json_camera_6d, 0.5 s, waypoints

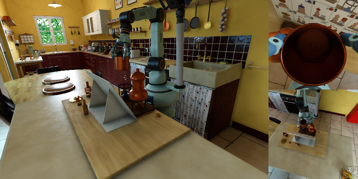R -80 -199 913, -14 99 10, -38 -15 91, 91, tips 0 -54 147, 47 26 147, -46 27 147. Base. Camera 477, -4 -94 -34
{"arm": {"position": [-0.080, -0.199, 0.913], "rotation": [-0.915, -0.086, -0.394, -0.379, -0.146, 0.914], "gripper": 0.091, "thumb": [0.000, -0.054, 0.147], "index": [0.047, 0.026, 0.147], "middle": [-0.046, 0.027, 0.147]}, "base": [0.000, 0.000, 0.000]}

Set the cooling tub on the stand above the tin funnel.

{"arm": {"position": [-0.071, -0.156, 1.008], "rotation": [-0.953, -0.115, -0.279, -0.255, -0.184, 0.949], "gripper": 0.076, "thumb": [0.000, -0.039, 0.146], "index": [0.024, 0.012, 0.143], "middle": [-0.026, 0.018, 0.144]}, "base": [0.000, 0.000, 0.000]}
